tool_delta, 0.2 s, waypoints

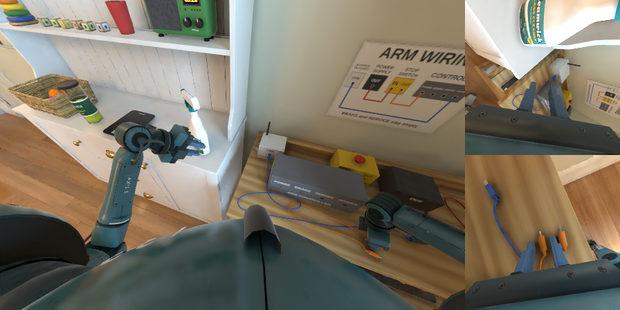R 484 596 133, 36 91 -20, -49 1 -87, 30. L -117 386 370, 54 69 47, 63 -71 31, 26. Base. Camera 611, 0 75 66, 100 0 0

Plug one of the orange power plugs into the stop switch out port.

R500500500500500500470 B500500500
